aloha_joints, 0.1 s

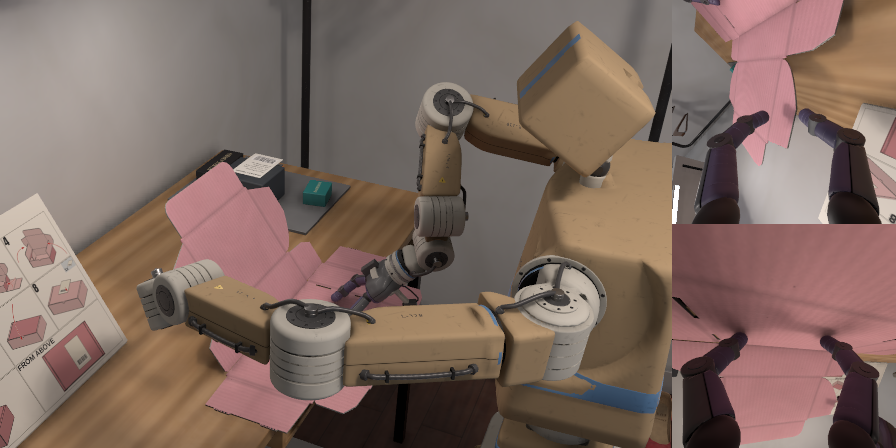R joints 107 -9 -122 113 -66 -45 109, 439 -26 16, 70 19 -69, -26 97 1, 86, tips 0 -51 146, 0 51 146. L joints 96 40 -98 64 -33 39 26, 600 185 144, 33 -79 -52, 48 61 -63, 34, tips 0 26 147, 0 -25 146. Torso joints 399. Base. Camera -17 1110 897, 32 -81 -49, -92 -39 3
[1.684, 0.690, -1.708, 1.113, -0.574, 0.678, 0.447, 0.27, 0.000, 0.026, 0.147, 0.000, -0.025, 0.146, 1.873, -0.159, -2.135, 1.969, -1.157, -0.783, 1.899, 0.68, 0.000, -0.051, 0.146, 0.000, 0.051, 0.146, 0.399, 0.000, 0.000, 0.000]

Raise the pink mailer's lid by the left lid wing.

[1.816, 0.815, -1.864, 1.394, -0.580, 0.558, 0.300, 0.27, 0.000, 0.026, 0.147, 0.000, -0.026, 0.147, 1.897, -0.148, -2.108, 1.967, -1.161, -0.724, 1.884, 0.69, 0.000, -0.051, 0.146, 0.000, 0.052, 0.147, 0.399, 0.000, 0.000, 0.000]
